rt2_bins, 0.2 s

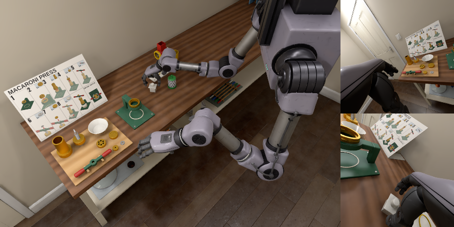R 589 -289 879, 0 0 -100, 100 -9 0, 63, tips 15 8 125, 24 86 126, 5 85 126, -11 40 66, -27 38 59. L 471 297 1083, 28 -8 -96, -96 -2 -28, 96, tips 15 12 123, 26 -105 124, 5 -106 125, -16 -106 122, -40 -102 103. Base. Camera 350 791 1854, 8 -65 -75, -100 -9 -3

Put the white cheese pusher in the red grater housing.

0 128 128 120 128 128 128 102 128 129 128 128 128 128 128 128 128 128 128 128 128 128 128 128 128 128 128 128 128 0 128 128 128 128 128 128 128 128 128 128 128 128 128 128 128 128 128 128
